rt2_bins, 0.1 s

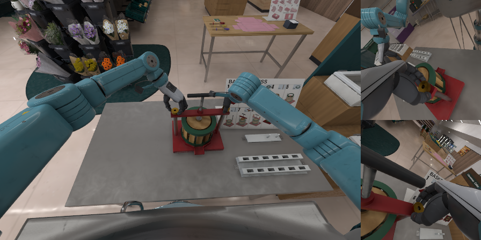R 514 -234 245, -1 1 -100, 91 -41 -1, 30, tips 15 24 124, 24 68 125, 6 70 125. L 512 1 244, 1 1 -100, 36 93 1, 29, tips 17 -25 125, 24 -69 126, 6 -69 125. Base. Head -3 53. Camera 113 -4 695, 60 -3 -80, -5 -100 0

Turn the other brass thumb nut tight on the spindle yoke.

0 128 128 128 129 127 161 164 128 127 128 128 128 128 128 128 128 128 128 128 127 128 161 164 128 129 128 128 127 128 128 128 128 128 128 128 128 128
